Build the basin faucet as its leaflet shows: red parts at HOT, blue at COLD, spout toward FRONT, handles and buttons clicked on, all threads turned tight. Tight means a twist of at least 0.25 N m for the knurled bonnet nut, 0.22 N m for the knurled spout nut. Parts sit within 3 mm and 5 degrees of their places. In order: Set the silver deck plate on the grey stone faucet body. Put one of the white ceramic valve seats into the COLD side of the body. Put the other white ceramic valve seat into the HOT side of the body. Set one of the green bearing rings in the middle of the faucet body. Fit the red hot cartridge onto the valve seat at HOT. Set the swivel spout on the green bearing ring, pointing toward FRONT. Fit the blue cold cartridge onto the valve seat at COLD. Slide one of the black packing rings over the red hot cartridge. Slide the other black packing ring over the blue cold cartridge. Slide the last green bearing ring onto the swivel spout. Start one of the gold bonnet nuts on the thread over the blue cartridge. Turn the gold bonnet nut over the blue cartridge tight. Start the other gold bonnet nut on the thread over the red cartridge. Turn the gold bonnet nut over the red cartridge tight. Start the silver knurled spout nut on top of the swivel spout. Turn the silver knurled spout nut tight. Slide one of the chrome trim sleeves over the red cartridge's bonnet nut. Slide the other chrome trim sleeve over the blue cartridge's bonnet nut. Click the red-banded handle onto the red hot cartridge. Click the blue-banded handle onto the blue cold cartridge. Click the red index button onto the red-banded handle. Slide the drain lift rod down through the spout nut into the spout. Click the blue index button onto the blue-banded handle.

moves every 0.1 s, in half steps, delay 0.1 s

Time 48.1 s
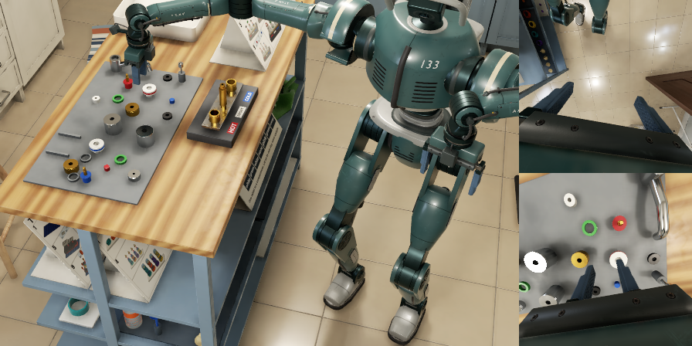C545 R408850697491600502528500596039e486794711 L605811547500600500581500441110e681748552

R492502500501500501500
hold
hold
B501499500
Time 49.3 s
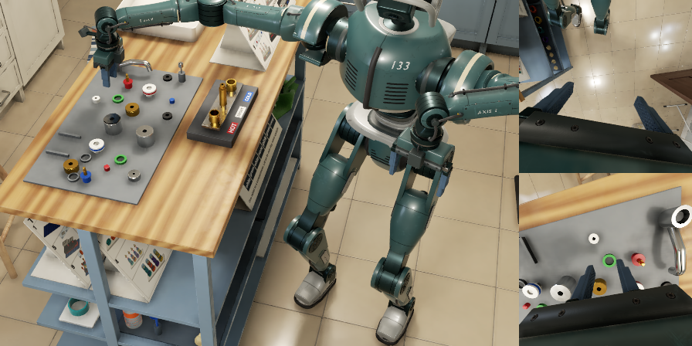C545 R385851697490599503528500596039e466795706 L585811546500600500581500441110e663748551

B517478501
B511485501
B505493500
hold
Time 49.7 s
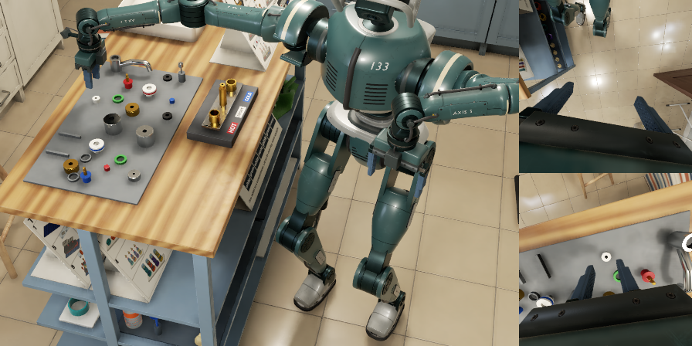C545 R373851696490599503528500596039e454796705 L574811546501600500581499442110e650748551

hold
hold
hold
hold
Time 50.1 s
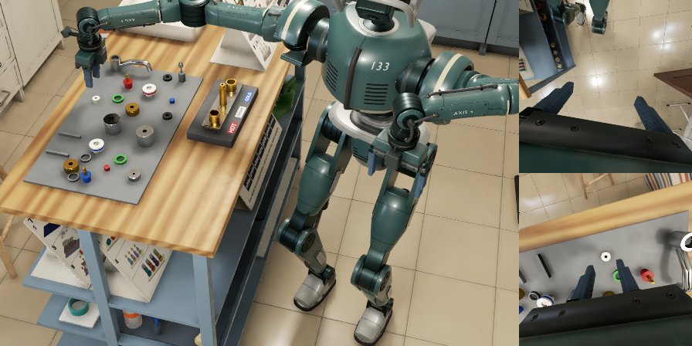C545 R374851696490599503528500596039e453796705 L575811546500600500581500442110e650748551

hold
R503520500
R503538500
R501544499
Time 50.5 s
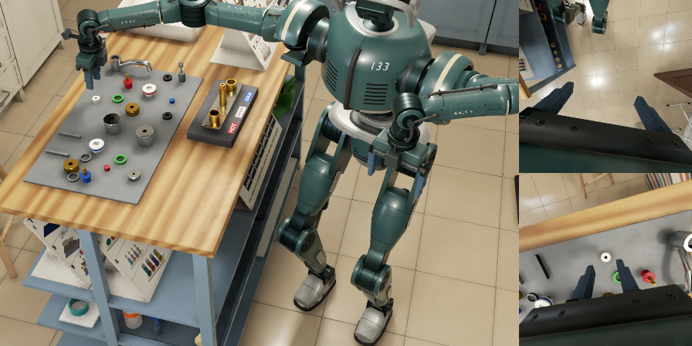C545 R374854696490599503528500596039e453796706 L575811546500600500581500442110e650748551

R501538499
R500524500
hold
R500500500
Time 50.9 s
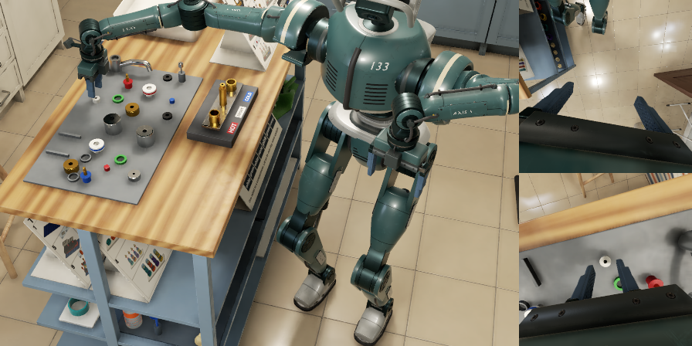C545 R374860696490599503528500596039e453798705 L574811546500600500581500442110e650748551

hold
R500502500
R500516500
R499530499
R497534500501500501500
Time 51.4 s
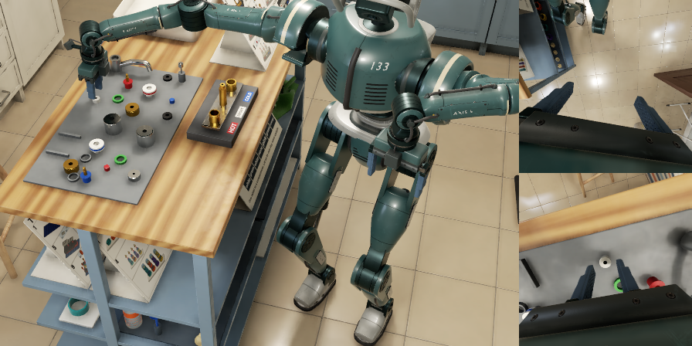C545 R374862696490599503528500596039e453798705 L575811546500600500581500442110e650748551

R499528501501500501478
R500516500
hold
R500502500
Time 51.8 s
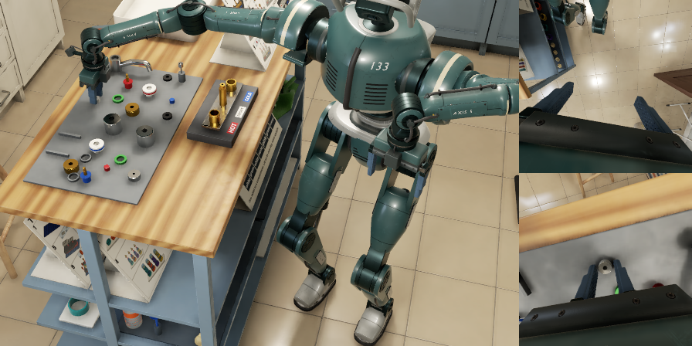C545 R374867696489599503528500596026e453800703 L574811546500600500581500442110e650748551

hold
hold
R500500500501500499495
hold
R500500500500500500500
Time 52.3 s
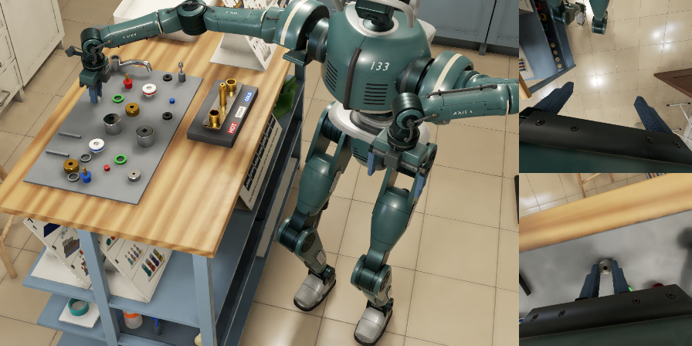C545 R374867696490599504528499596021e453800703 L574811546500600500581500442110e650748551

hold
hold
hold
R500474500500498500500
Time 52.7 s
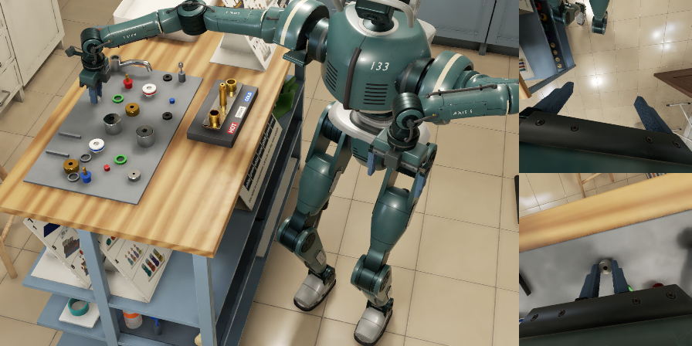C545 R374867696490599504528499596021e453800703 L574811546500600500581500442110e650748551

R500446500500492500500
R500418500500484500500
R499408499500480500500
R500430500499484499500
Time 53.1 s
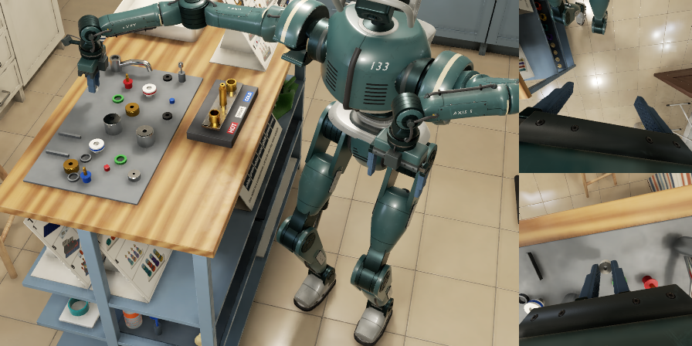C545 R374854696489599503520499598021e454797706 L574811546500600500581500442110e650748551

R501462499499490499500
R500486500
hold
hold
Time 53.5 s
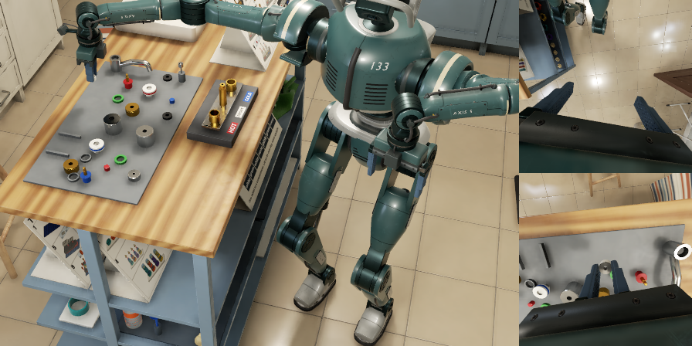C545 R374847696489599502514500599021e454795706 L574811546500600500581500442110e650748551

hold
hold
hold
R501502499
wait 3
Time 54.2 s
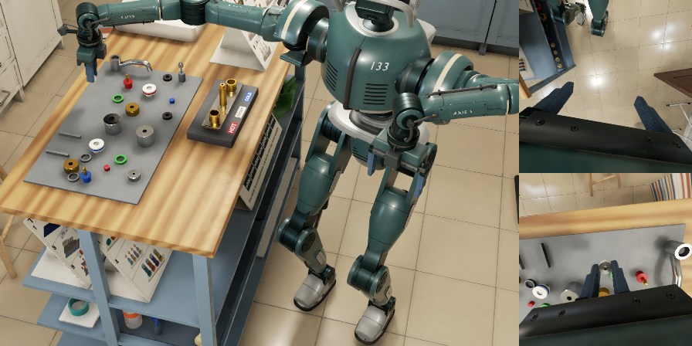C545 R374847696489599502514500599021e454795706 L574811546500600500581500442110e650748551

B499501495
B498504481
B497508463
B497511451
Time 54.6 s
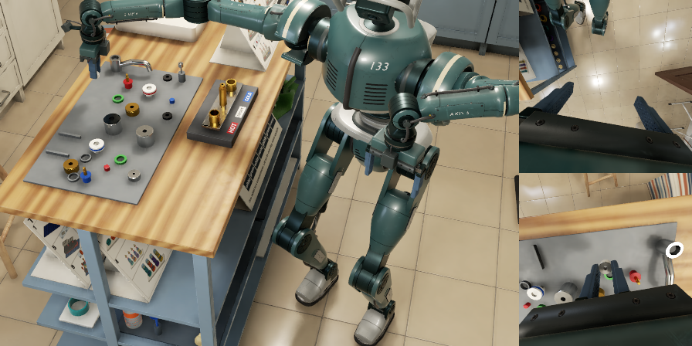C545 R377847703490599502517499598021e456795709 L572811546500600500579500439110e648748549

B497511449
B497509459
B498505477
hold
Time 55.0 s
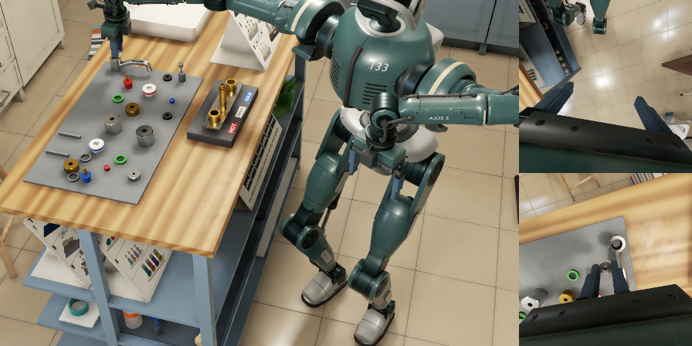C545 R390847728490599503530500595021e470795724 L562811546500600500570500429110e638748539

hold
hold
hold
hold
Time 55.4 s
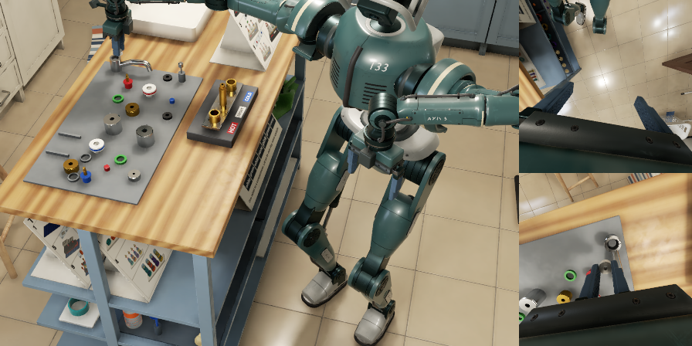C545 R390847728490599504531500595021e471795725 L562811546500600500570500428110e637748538

hold
R516498485
R537498466
R559498448
R573498436
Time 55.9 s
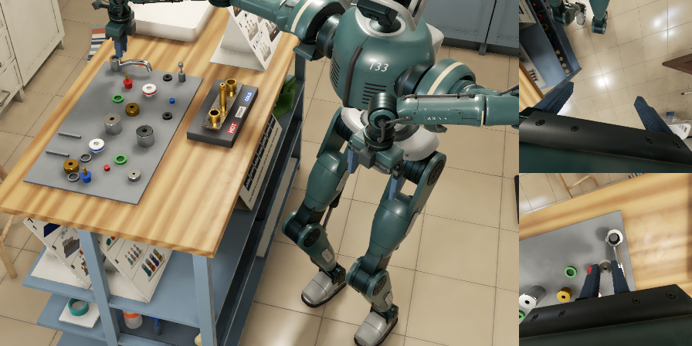C545 R394847725490599504531499595021e474793730 L562811546500600500570500428110e637748538

R580500432
R582498429
R582498429
R582500429
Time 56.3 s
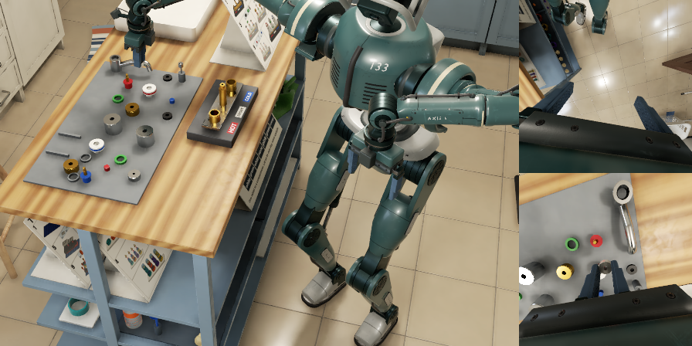C545 R411847711489599504531499595021e484787740 L562811546500600500570500428110e637748538

R582500429
R579498429e513496509
R579498429500500500500e507506507
R581500428e500504500
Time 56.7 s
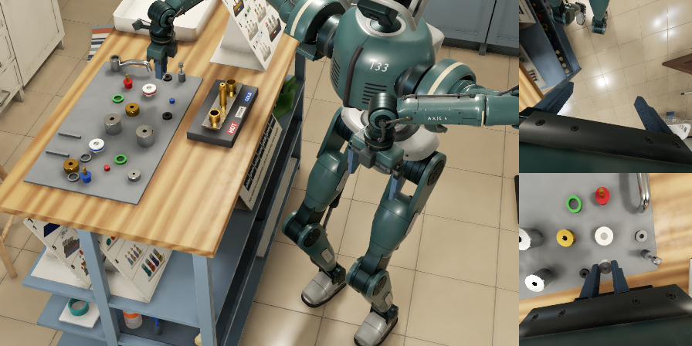C545 R428846695490599504531500595021e489784743 L562811546500600500570500428110e637748538

R581498428
R579500429
R581498428
R581498428
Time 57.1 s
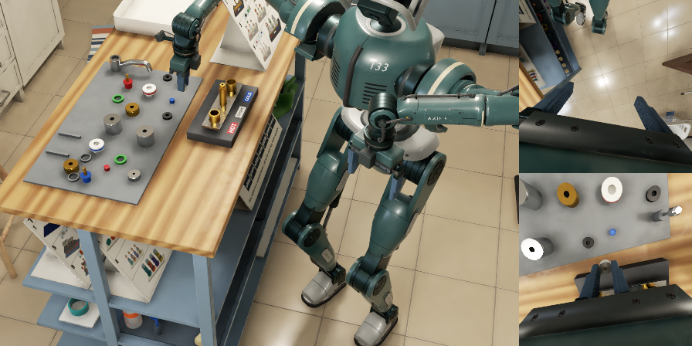C545 R446846680489599504531500595021e488785743 L562811546500600500570500428110e637748538

R579500429
R574502435
R558508450
R537512466
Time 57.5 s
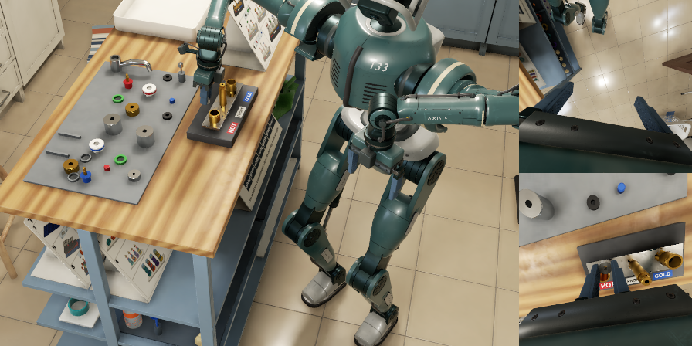C545 R463846665489599504531500595021e480789736 L562811546500600500570500428110e637748538

R519510482
hold
hold
hold
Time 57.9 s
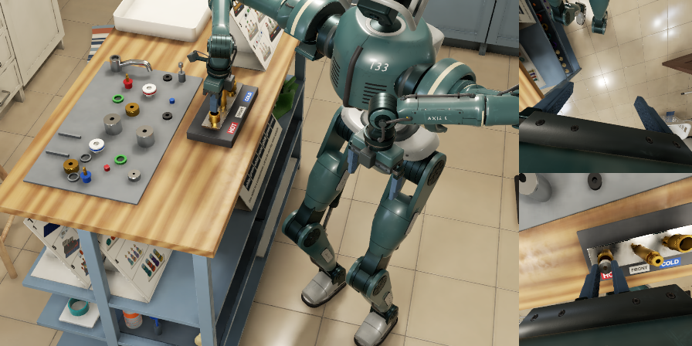C545 R468848660489599504531500595021e477792733 L562811546500600500570500428110e637748538

hold
hold
R497498500
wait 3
R499512501
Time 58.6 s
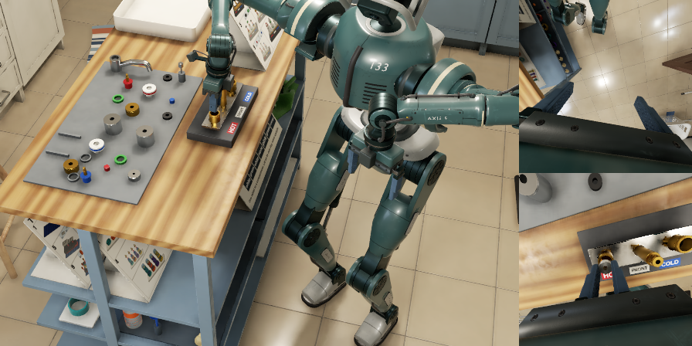C545 R467848660490599504531500595021e477792733 L562811546500600500570500428110e637748538

R497522503
R497522503
R499516501
R500510500
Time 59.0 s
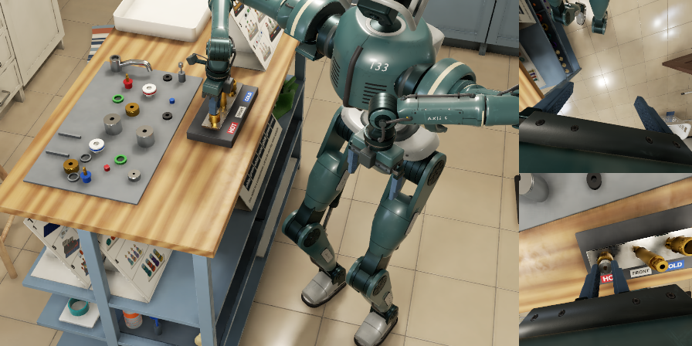C545 R467851661490599504531500595021e477792733 L562811546500600500570500428110e637748538

hold
hold
hold
R500500500501500499511
hold
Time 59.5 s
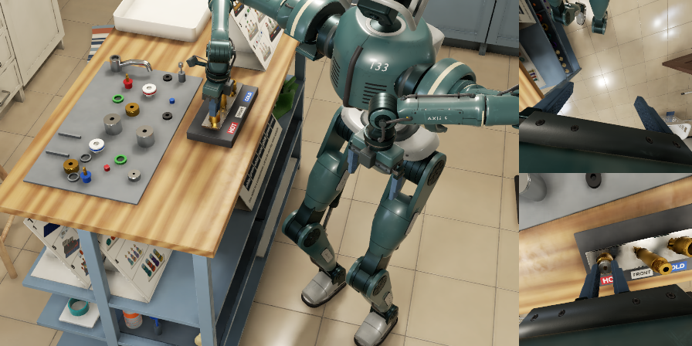C545 R467853661490599504531500595021e477792733 L562811546500600500570500428110e637748538

hold
hold
hold
hold
R485488508500500500519
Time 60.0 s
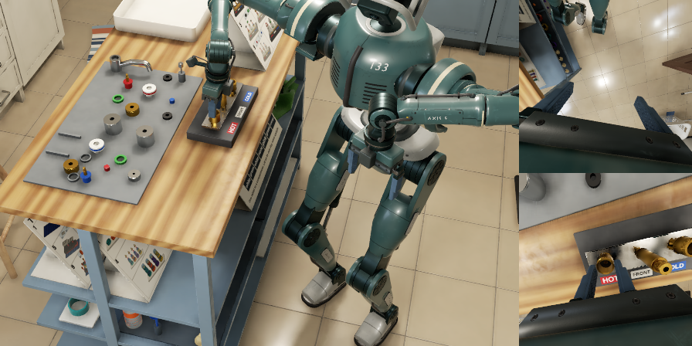C545 R467853661490599504531499595032e477792733 L562811546500600500570500428110e637748538

R465480517499500499500
R442488528
R422502537498500496500
R410510542
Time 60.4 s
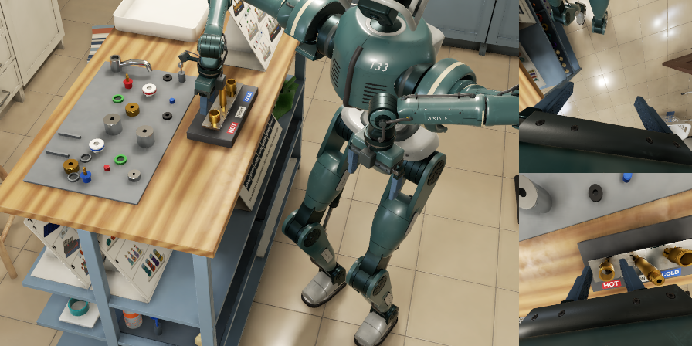C545 R460850664491600504531499595051e479790735 L562811546500600500570500428110e637748538

R407514544499500499500
R408514543499500499500
R408514543500500497500
R408514543500498497500
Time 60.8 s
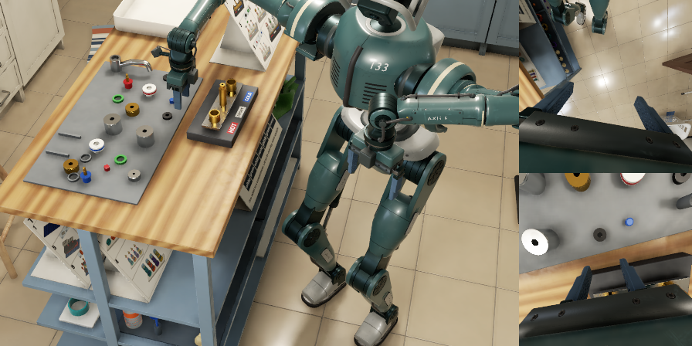C545 R440852674494600502531500595051e480789736 L562811546500600500570500428110e637748538

R410514542497500497500
R410514542499500499500
R408514543500500497500
R410516542500500497500
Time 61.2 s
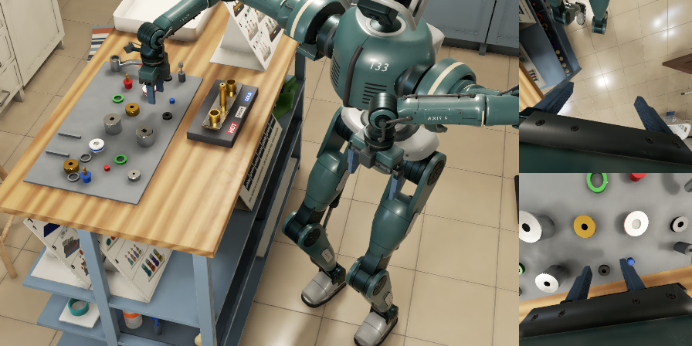C545 R420855683496600501530500595051e476792733 L562811546500600500570500428110e637748538

R410514542499500499500
R411514540499500499500e463522443
R416516537
R434518526500500500500
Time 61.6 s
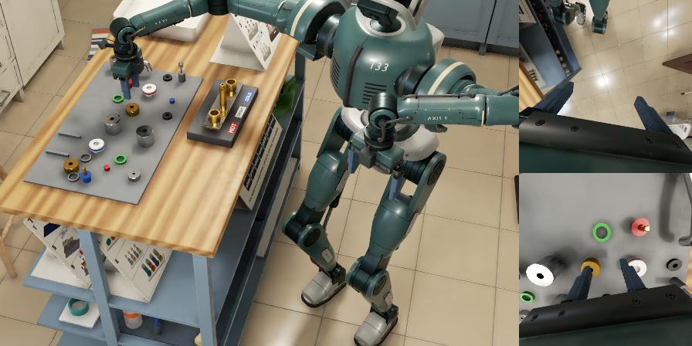C545 R401858693499600500530500595051e469798722 L562811546500600500570500428110e637748538

R458520519501500499500
R479512508
hold
hold
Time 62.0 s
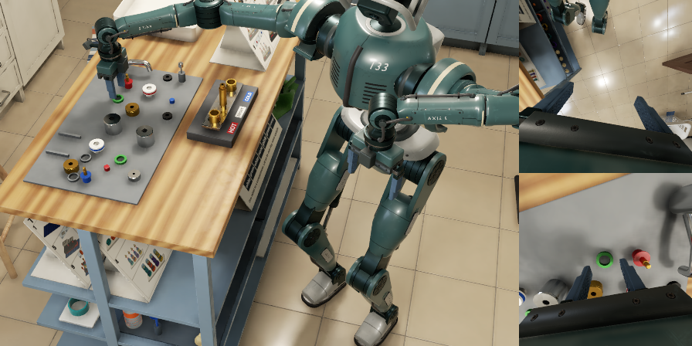C545 R391862697501600500530500595051e464801711 L562811546500600500570500428110e637748538

hold
R499516499
R499532499501500501500
R500536500
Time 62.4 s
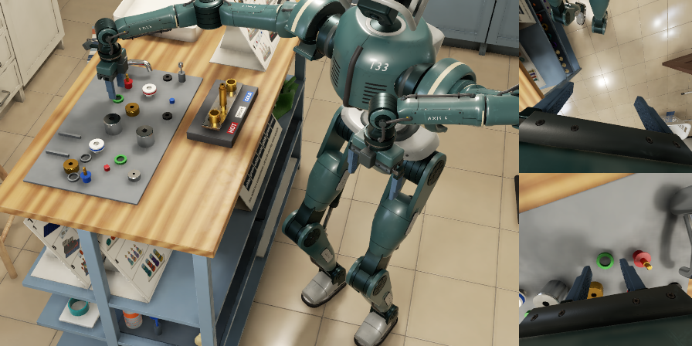C545 R391863697500600500530500595051e464802711 L562811546500600500570500428110e637748538

R500528500500500500478
R500516500
hold
R500502500
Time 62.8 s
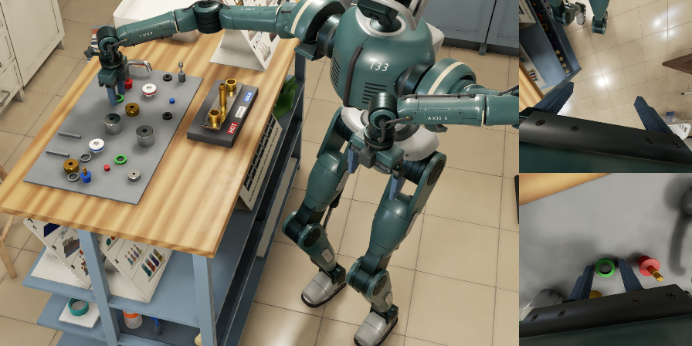C545 R390869697500600501530499595041e463804710 L562811546500600500570500428110e637748538

hold
hold
R500500500500500500496
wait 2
R506480497
R515458495
